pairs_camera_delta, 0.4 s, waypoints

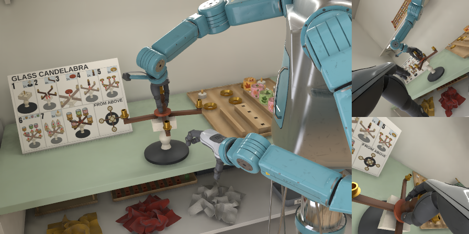R -47 -38 1402, 8 89 44, 23 -45 86, 27, tips 13 25 124, 24 67 125, 6 66 125. L 76 110 1110, -25 58 77, 53 75 -39, 96, tips 15 12 123, 21 -106 124, 4 -106 125. Base. Camera 763, -8 -90 -44

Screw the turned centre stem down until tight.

R: position x=-1 y=+0 z=+0 rotation rx=-4.2 ry=-45.3 rz=-22.5 grip=+8 thumb thumb_x=+1 thumb_y=-3 thumb_z=+0 index index_x=+0 index_y=+4 index_z=+0 middle middle_x=+0 middle_y=+5 middle_z=+0 | L: position x=+0 y=+0 z=+0
